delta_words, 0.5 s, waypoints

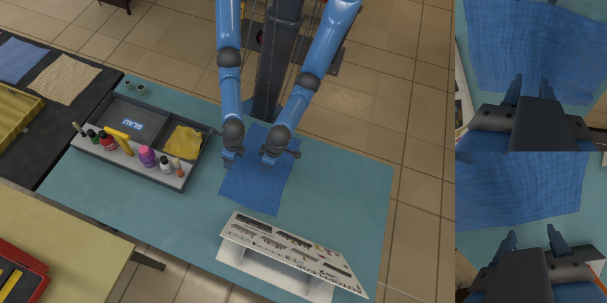R 37 1007 480, 0 100 -1, -40 -1 -92, 65. L 178 1007 456, -5 100 -1, 40 3 92, 38. Base. Camera 1911, 2 89 45, 100 -2 0

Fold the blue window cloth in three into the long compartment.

R right 14 down 6 near 11 tipaway 0 open 17 L right 63 down 7 near 70 tipaway 1 tipright 3 open 43 B500500500
